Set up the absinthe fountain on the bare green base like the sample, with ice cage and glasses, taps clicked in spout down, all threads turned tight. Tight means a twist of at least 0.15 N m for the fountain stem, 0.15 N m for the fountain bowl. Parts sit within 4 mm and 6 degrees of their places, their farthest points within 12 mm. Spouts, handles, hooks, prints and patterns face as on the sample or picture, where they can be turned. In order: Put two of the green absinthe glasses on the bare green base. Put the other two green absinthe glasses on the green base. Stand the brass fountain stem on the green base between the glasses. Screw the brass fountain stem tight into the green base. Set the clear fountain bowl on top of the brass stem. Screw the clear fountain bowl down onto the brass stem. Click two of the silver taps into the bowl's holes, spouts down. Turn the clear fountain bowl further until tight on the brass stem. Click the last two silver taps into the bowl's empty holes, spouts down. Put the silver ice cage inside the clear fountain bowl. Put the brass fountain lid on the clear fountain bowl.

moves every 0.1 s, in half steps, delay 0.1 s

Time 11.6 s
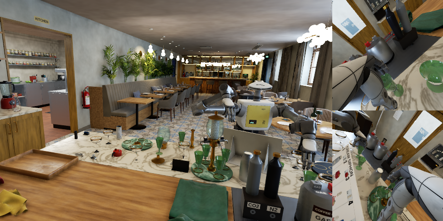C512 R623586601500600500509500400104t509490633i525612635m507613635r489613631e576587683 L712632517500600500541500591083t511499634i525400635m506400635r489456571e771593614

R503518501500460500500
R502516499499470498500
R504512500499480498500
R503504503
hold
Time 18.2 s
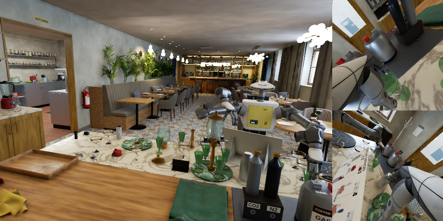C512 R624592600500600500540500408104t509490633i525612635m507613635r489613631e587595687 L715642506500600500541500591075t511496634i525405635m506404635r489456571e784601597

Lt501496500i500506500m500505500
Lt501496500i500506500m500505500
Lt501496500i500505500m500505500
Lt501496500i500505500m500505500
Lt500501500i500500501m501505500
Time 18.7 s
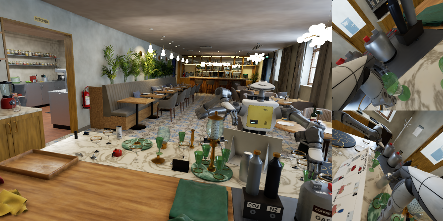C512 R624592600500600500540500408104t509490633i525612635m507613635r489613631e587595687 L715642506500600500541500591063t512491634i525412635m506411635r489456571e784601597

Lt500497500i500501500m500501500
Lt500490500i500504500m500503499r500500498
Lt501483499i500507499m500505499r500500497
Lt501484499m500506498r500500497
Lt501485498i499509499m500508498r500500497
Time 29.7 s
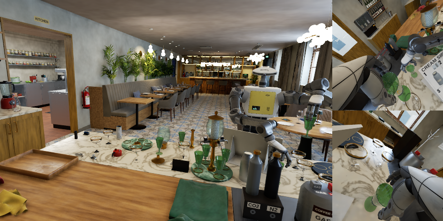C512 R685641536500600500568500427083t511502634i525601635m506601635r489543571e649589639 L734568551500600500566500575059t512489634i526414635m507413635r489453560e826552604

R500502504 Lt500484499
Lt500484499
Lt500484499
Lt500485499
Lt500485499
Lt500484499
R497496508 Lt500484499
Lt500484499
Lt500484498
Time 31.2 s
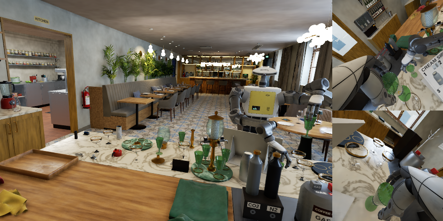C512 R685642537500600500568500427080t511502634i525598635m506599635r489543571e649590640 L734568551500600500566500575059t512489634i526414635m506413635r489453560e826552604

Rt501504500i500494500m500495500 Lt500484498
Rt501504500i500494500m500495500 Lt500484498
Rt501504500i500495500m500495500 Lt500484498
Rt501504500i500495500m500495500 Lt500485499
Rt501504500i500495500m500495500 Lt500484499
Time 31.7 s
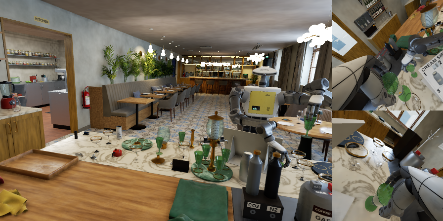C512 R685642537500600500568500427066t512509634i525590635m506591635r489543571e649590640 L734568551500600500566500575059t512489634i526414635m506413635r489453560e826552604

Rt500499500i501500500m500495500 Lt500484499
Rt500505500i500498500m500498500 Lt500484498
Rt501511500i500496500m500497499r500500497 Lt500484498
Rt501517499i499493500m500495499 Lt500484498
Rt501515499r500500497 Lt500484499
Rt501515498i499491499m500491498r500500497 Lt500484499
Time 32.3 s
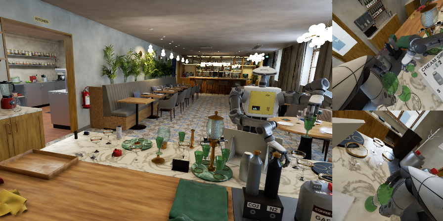C512 R685642537500600500568500427060t512512634i526588636m506589636r489543569e649590640 L734568551500600500566500575059t512489634i526414635m506413635r489453560e826552604

Rt500514499r500500497 Lt500484499
Rt500514499r500500497 Lt500484498
R498494505t500515499m500492499r500501497 Lt500485498
R498478505t500516499r500501497 L500494504t499485498
R498458505t500516499r500501497 L498492505t499484499
R489434517500502500500t500516499r500501497 L498488505t499484499
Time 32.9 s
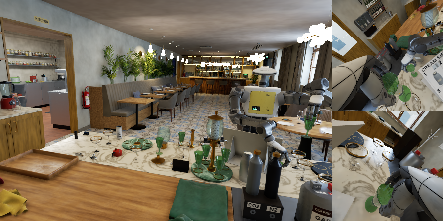C512 R685641537500600500568500427060t512511634i526587635m506588635r489544564e648590640 L734568551500600500566500575059t512489633i526414635m506413635r489453560e826552604

R480414531500504500500t500516499 L498484505t499484499
R472406543500506500500t500516499r500501498 L498480505t499484499
R466404550500508500500t500516499r500502499e436478519 L496478506t499484499
R465404553502510499500t500516499 L498480505501500502500t499485499
R467404552502510499500t500516499r500501500 L498482505t499484498
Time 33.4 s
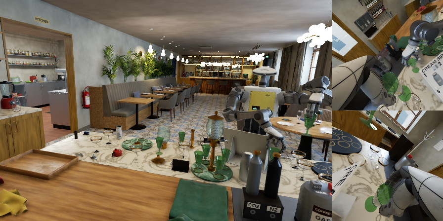C512 R679619544500600499565499424060t512511634i526587635m506588635r489546560e634586644 L734565551500600500566500575059t512489634i526414635m506413635r489453560e825550603

R467404552502510499500t500516499 L499486503t499484498
R466404550502510499500t500516499 L499490503t499484498
R466404550502512499500t500516499 Lt499484499
R466402550502512499500t500516499 L500496504t499484499
R467402552502510499500t500516499 Lt499484499
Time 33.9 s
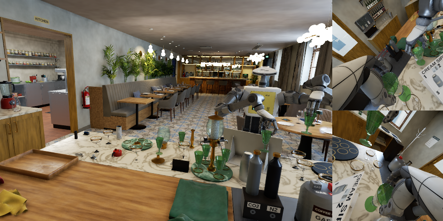C512 R671593558500600499557499418060t512511634i526587635m506588635r489547560e620579650 L734562552500600501566500575059t512489634i526414635m506413635r489453560e825549603

R467402552502508499500t500516499 Lt499484498
R468406549502508499500t500516498 Lt499484498
R469410547502508499500t500516498 Lt499484498
R474428538t500516499 Lt499485499
R483448528503502501500t500515499 Lt499484499m501507498
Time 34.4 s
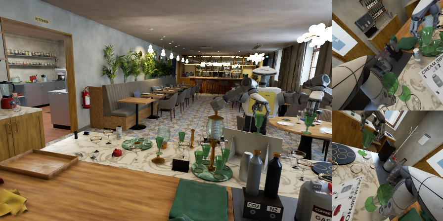C512 R662569570500600499549499413060t512511634i526587635m506588635r489547560e611567654 L734562552500600501566500575059t512489634i526414635m506413635r489453560e825549603

R491472516501502502500t500515499 Lt499484499
Rt500516499 Lt499484499
Rt500516499 Lt499484498
Rt500516499 Lt499485498
Rt500516499 Lt499485498
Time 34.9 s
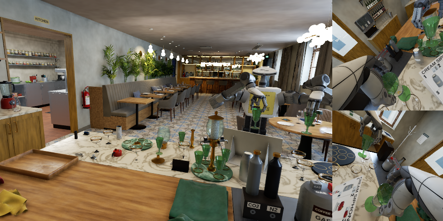C512 R659562574499600500548500412060t512511634i526587635m506588635r489547560e609563655 L734562552500600501566500575059t512489634i526414635m507413635r489453560e825549603

Rt499516499 Lt499485499
Rt499516499 Lt499484499i500507500
R501498502t499516499 L500496504t499484499
Rt499516498 Lt499484499
Rt499516498 Lt499485498i499508499
Rt499516498 Lt499485499
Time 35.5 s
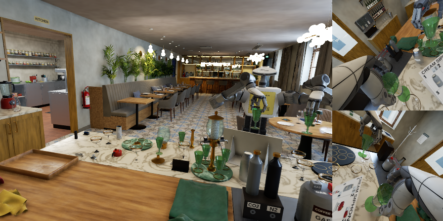C512 R659562574499600500548500412060t512511634i526587635m506588635r489547560e609563655 L734562552500600500566500575059t512488634i527414636m507413635r489453560e825549603

Rt499515499 Lt499485499
Rt499515499 Lt499485498i499507499 B500499500
Rt499515499 Lt499484498 B500496500
Rt499516499 Lt499484498 B499492500
Rt499516499 Lt499485499 B498487500
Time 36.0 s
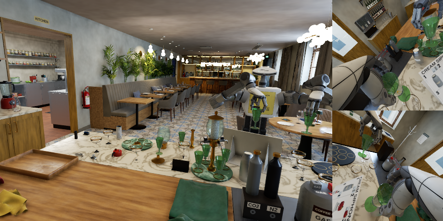C512 R659562574499600500548500412060t512511634i526586635m506588635r489547560e609563655 L733562552499600501566500575059t512489634i526414636m507413635r489453560e824549603

Rt499516499 Lt499485499 B498481500
R496496506499500498500t499516499 Lt499485499m499508499 B498477500
Rt499516499 Lt500484499 B497473500
Rt499516499 Lt500485499 B496468500
Rt499516498 Lt500484498 B496463500
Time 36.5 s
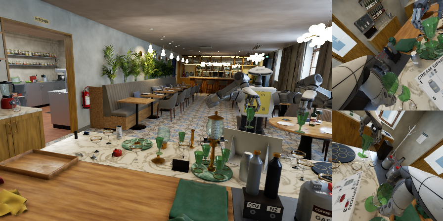C512 R649562578500600500548500412060t512511634i526587635m506588635r489547560e599563660 L723562556500600501566500575059t512489634i526414635m507413635r489453560e814549608

Rt499516498 Lt500484498 B496460500
Rt499516498 Lt500484498 B495456499
Rt499515499 Lt500485499 B495452499
Rt499515499 Lt500485499 B495448500
Rt499515499i500493500 Lt500485499 B494445500
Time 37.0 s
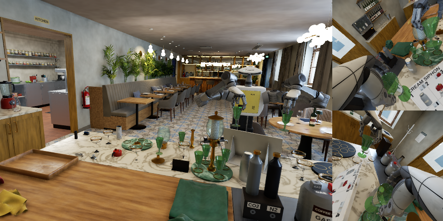C512 R630562586500600500548500412060t512511634i526587635m506588635r489547560e577563669 L704562564499600501566500575059t512489634i526414635m506413635r489453560e793549616

Rt499516499 Lt500484499 B493442500
Rt498516499 Lt500484499 B493439500
Rt498515498 Lt500484499 B493436500
Rt498515498 Lt500485498 B493434499
Rt498515498 Lt500485498 B493432499
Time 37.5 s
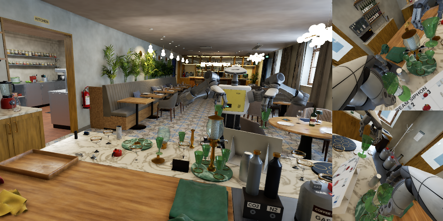C512 R598562599500600500548500412060t512511634i526587636m506588636r489547560e547563681 L672562578499600501566500575059t512489634i526414635m506413635r489453560e763549629

Rt498515499 Lt500484498 B493431500
Rt498515499 Lt500484499 B492429500
Rt498515499 Lt500484499 B492427499
Rt499516499 Lt500484499 B492427499
Rt499515499 Lt500484499 B492427500
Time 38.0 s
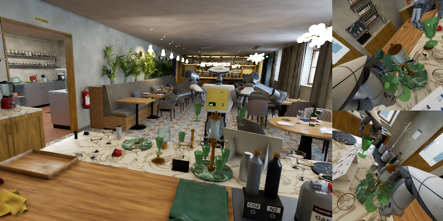C512 R562562614500600500548500412060t512511634i526587636m507588636r489547560e511563697 L635562593500600501567500575059t512489634i526414635m506413635r489453560e727549644

Rt499515499 Lt500484499 B492426500
Rt499515499 Lt500485499 B492426500
Rt499515499 Lt500485499 B492426500
Rt499515499 Lt500484498 B492427499
Rt499515499 Lt500484498 B492428499
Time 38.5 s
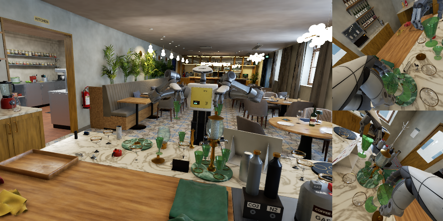C512 R523562630500600500548500412060t512511634i526587636m507588636r489547560e474563712 L597562609500600501567500575059t512489634i526414635m506413635r489453560e689549660

Rt499515499 Lt500484498 B493430500
Rt499515499 Lt500485499 B493431500
Rt499515499 Lt500485499 B493433500
Rt499515499 Lt500485499 B493435500
Rt499515499 Lt500484499 B493438499
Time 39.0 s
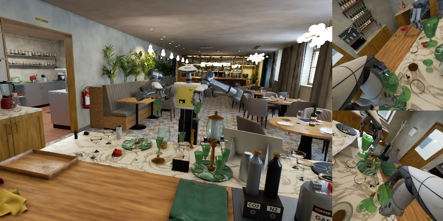C512 R487562646500600500548500412060t512511634i526587636m507588636r489547560e438563728 L561562624500600501567500575059t512489634i526414635m506413635r489453560e653549674

Rt499515499 Lt500484499 B493440499
Rt499515499 Lt500484499 B494444500
Rt499515499 Lt500485499 B494447500
Rt499515499 Lt500485499 B494450500
Rt499515499 Lt500484499 B495454500
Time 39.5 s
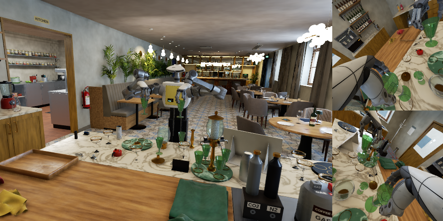C512 R460562657500600500548500412060t512511634i526587636m507588636r489547560e408563740 L534562635500600500567500574059t512489634i526414635m506413635r489453560e623549687

Rt499515499 Lt500484498 B496458500
Rt499515499i499492499 Lt500484498 B496462500
Rt499515499 Lt500484498i499508499 B496466500
Rt499515499 Lt500485499m500508498 B497470499
Rt499516498i499493499 Lt500485499 B498475500
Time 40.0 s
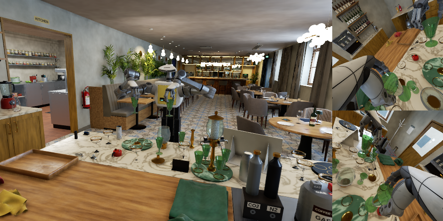C512 R436562667500600500547500412060t512511634i526586636m506588636r489547560e387563749 L510562645500600500567500574059t512489634i526414635m506413635r489453560e602549696

Rt499516498 Lt500484499 B498480500
Rt499516498 Lt500484499 B498484500
Rt499515498 Lt500484499 B499489500
Rt499516499 Lt500484499 B499494500
Rt499516499 Lt500484499
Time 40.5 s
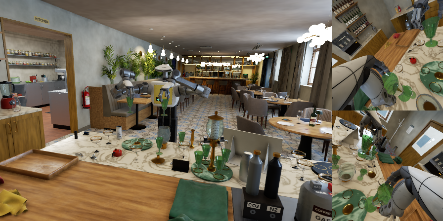C512 R427562671500600500547500412060t512511634i526586635m506588636r489547560e377563753 L500562649500600500567500574059t512489634i526414635m507413635r489453560e592549700

Rt499516499 Lt500484499
Rt499515499 Lt500484499
Rt499515499 Lt500484499
Rt499515499 Lt501484499
Rt499516499 Lt501484499
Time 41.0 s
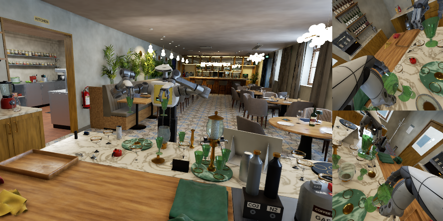C512 R427562672500600500547500412060t512511634i526586635m506588636r489547560e377563754 L501562649500600501567500574059t512489634i526414635m507413635r489453560e592549700

Rt499516499 Lt501484499
Rt499516498 Lt501484499
Rt499516498 Lt501484499
Rt499515498 Lt501484499
R500502504t499515499 L495502504t501484499
R498512507t499516499 L483514505t501484499
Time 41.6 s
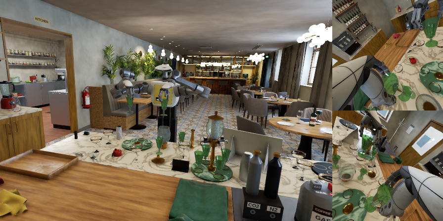C512 R427562672500600500547500412060t512511634i526586635m506588636r489547560e377563754 L500562649500600501567500574059t512489634i526414635m507413635r489453560e592549700

R495526510500502500500t499516499 L465528505t501484499
R492542512500504500500t499516499 L446544506500502500500t501484499
R489556515500506500500t499515499 L432558507t501484499
R486568518500508500500t499515498 L424566508500502500500t501484499
R486572520500508500500t499516498 L422568509498504501500t501484499
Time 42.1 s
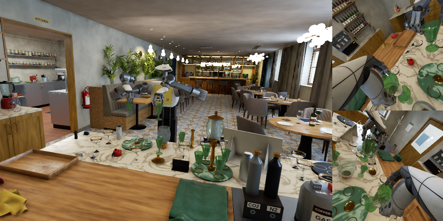C512 R425574674500600500544500410060t512511634i526586635m506588636r489547560e374570758 L487574650500600501568499574059t512489634i526414635m507413635r489453560e584555697

R487574522500510500500t499516498 L425566510t501484499
R489576521500510500500t499516499m501493499 L426566510498502501500t501484499
R491576521500510500500t499515499 L426568508498504501500t501484499
R488576520500512500500t499515499 L424568508t501484499
R488576520500512500500t499516499 L424568508498504501500t501484499
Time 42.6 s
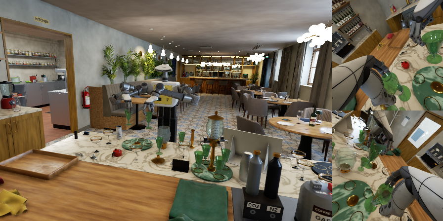C512 R421595679500600500535500406060t512511634i526586635m507588636r489547560e371584767 L466593652500600500570500572059t512489634i526414635m507413635r489453560e568566694

R490576519500510500500t499516499 L426566508498504501500t501484499
R490576519500510500500t499516498 L426568508t501484499e431534505
R491574516500510500500t499515498 L428568507499502503500t501484499e430534508
R491576516500508500500t499515498m499492498 L431570505498504501500t501484499e432534512
R494574513500508500500t499515499 L438576505t501484499e436538517
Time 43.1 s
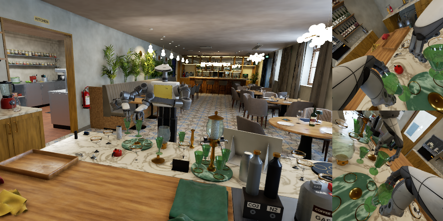C512 R418614683500600500527500404060t512511634i526587635m507588636r489547560e370598778 L447611653500600500572500570059t512489634i526414635m507413635r489453560e550576695

R497566510t499515499 L448578505t501484499e445540519
R500554506t499516499 L465574505499502503500t501484499
R503538503t499516499m500493499 L484558504t501484499
R503522503t499516499 L498538501t501484499
R503508503t499516499 L504516500t501484499
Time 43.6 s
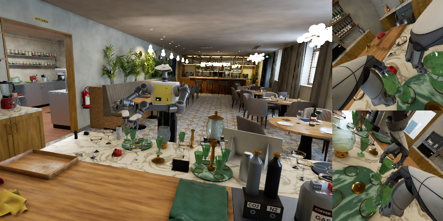C512 R417632685501600500523500403060t512511634i526586635m507588635r489547560e372607784 L434632654500600500573500568059t512489634i526414635m507413635r489453560e538585700

Rt499515499 Lt501484499
R501498502498502501500t499515499 L503496503t501484499
Rt499515499 Lt501484499
Rt499516499 Lt501484499
Rt499516499 Lt501484499
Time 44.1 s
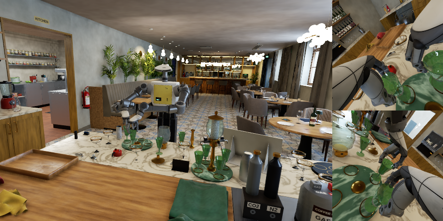C512 R416633685500600499522499403060t512511634i526586635m507588635r489547560e372608785 L434633654500600500573501568059t512489634i526414635m507414635r489453560e538587700

Rt499516499 Lt501484499
Rt499515498 Lt501484499
Rt499515498 Lt501484499
Rt499515498 Lt501484499
R504496500t499516499 L504496500t501484499m500507499
Rt499516499 Lt501484499
R504496500t499516499 Lt501484499
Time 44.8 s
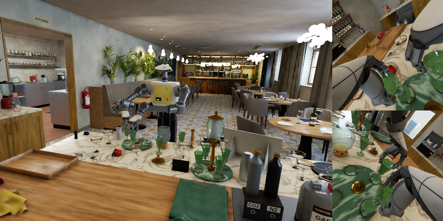C512 R417633685500600499522499403060t512511634i526586635m507588635r489547560e372608785 L434633654500600500573501568059t512489634i526414635m507413635r489453560e538587700

Rt499515499 Lt501484498m500507498
Rt499515499 Lt501484498
Rt499515499 L503498501t501484498
R504500505t500516499 L501500502502500499500t501484499i498508500
R504502509501500502500t500516499 L500504504504500499500t501484499
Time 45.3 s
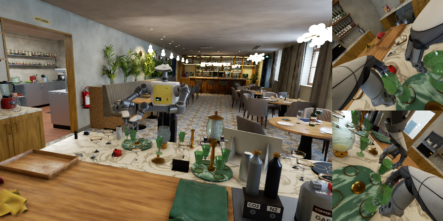C512 R417633685500600499522499403060t512511634i526586635m507588635r489547560e372608785 L434633654500600500573501568059t512489634i526414635m507413635r489453560e538587700

R505508513t500515499 L496510506503500497500t501484499
R505514513503500501500t500515499 L495516504503500497500t501484499i499508499
R504514509t500515499 L497516503t501484499
R502512506501500502500t500515499 L501514502t501484499
R503510503t500515499 L503510503t501484499
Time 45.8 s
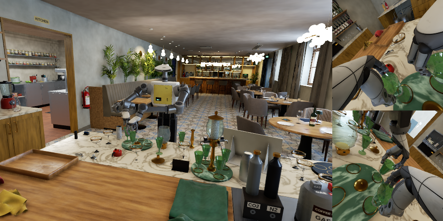C512 R417636687500600501522501403060t512511634i526586635m507588635r489547560e372609787 L433637654502600503573497568059t512489634i525414636m507413635r489453560e535588701

R503508501t500515499 L505510502t501484499m500507499
R502504499t500515499 L504510500t501484498
Rt500515499 Lt501484498i499507499
Rt500515499 Lt501484498
Rt500515499 Lt501484499m500506499
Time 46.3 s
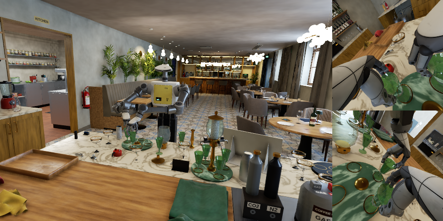C512 R417638688499600501522501403060t512511634i526586635m507588635r489547560e373610787 L433638655502600502573497568058t512489634i525415636m507414634r489453560e535588701

Rt500515499 Lt501483499
Rt500515499 Lt501483499i500506500
Rt500515499 Lt501483499
Rt500515499 Lt501483499
R503500501t500515499 Lt501483499
Rt500515499 Lt501483499
Rt500515499 Lt501483499
Rt500515499 Lt501483499
R502500499t500515499 Lt501483499
Rt500515499 Lt501483499
Rt500516499 Lt501484499
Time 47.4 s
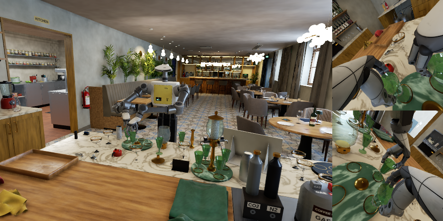C512 R417639687499600501522501403060t512511634i526586635m507588635r489547560e373610787 L433638655502600502573497568058t512489633i526415636m507415634r489453560e535588702

Rt500515499 L503500501t501484499
Rt500515499 L503496501t501483499m500505500
Rt500515499 L504492500501500502500t501484499
Rt500516499 L504490500t501484499i499507499m500506499
Rt500516499 L503490503t501485499
Rt500516499 Lt501485499
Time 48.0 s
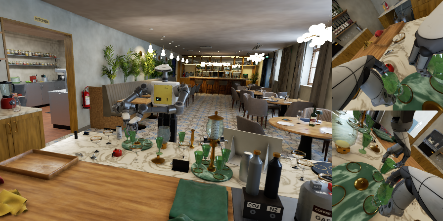C512 R417639687499600501522501403060t512511634i526586635m507588635r489547560e373610787 L433637654501600503573497568058t512488634i526414636m507413635r489453560e535588701

Rt500516499 Lt501485499
Rt500515499 L503498501t501485499
Rt500515499 Lt501485499
Rt500515499 Lt501485499
Rt500515499 Lt501485499
Rt500515499 Lt501485499
Rt500515499 Lt501485499
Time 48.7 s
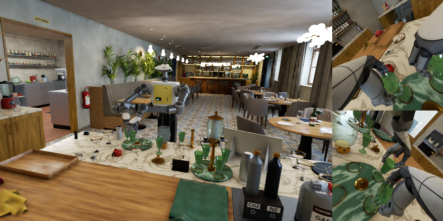C512 R417639687499600501522501403060t512511634i526586635m507588635r489547560e373610787 L433637655501600503573497568058t512488634i526414636m507413635r489453560e535588701

Rt500515499 L503500503t501485499
Rt500515499 L504502505t501485499
Rt500515499 L505504507t501485499
R501502504497500499500t500515499 L504506505t501485499
Rt500515499 L503506503t501485499
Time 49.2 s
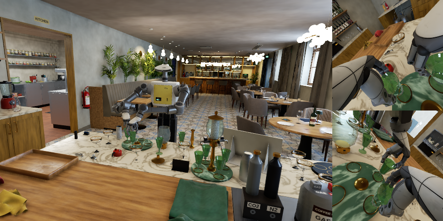C512 R417639687499600500522501403060t512511634i526586635m507588635r489547560e373610787 L434638655501600503573497568058t512488634i526414636m507413635r489453560e536589701

Rt500515499 L503502501t501485499
Rt500515499 L503500501t501485499
Rt500515499 Lt501485499
Rt500515499 Lt501485499
Rt500515499 Lt501485499
Rt500515499 Lt501485499
Rt500515499 Lt501485499
R503498501t500515499 Lt501485499
Rt500515499 Lt501485499
Rt500515499 Lt501485499
Rt500515499 Lt501485499
R503496501t500515499 Lt501485499
Rt500515499 Lt501485499
Rt500515499 Lt501485499
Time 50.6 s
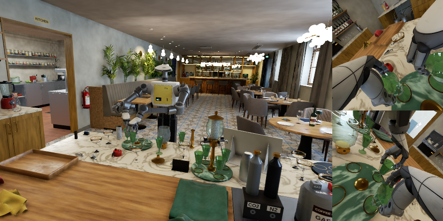C512 R417639687500600500522500403060t512511634i526586635m507588635r489547560e373611788 L434639655501600503573497568058t512488634i526414636m507414635r489453560e536589702

Rt500515499 Lt501485499
R503498501t500512499i499494499m500494499 Lt501488499i499506499m500505499
Rt500505500i500498500m500498500 Lt500495500i500502500m500502500
Rt500499500i500501500m500501500 Lt500501500i500499500m500499500
hold
Rt500499500i500501500m500501500 Li500499500m500499500
Ri500501500m500501500 Lt500501500i500499500m500499500
Rt500498500i500503500m500503500 Lt500502500i500497500m500497500
Rt499495500i500508500m500506500r500499503 Lt499506500i500492500m500493500r500501503
Rt499494500i499509500m500507500r500499505 Lt499507500i500490500m500491500r500501505
